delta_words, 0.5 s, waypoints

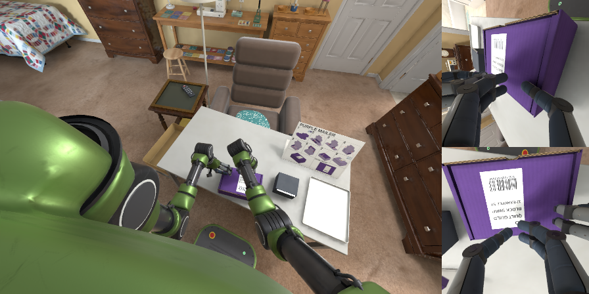R 135 844 370, -4 100 1, -97 -4 26, 8, tips 0 -13 145, 12 12 147, -12 12 146. L 37 872 378, 74 65 -20, -62 76 17, 22, tips 0 18 144, 12 -21 147, -12 -21 147. Base. Camera 1690, 0 84 54, 100 0 0

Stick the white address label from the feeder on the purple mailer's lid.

R left 1 down 37 near 1 tipaway 0 open 1t500500500i500500500m500500501 L right 1 down 3 near 1 tipaway 0 open 13t500513503i500500500m500500500
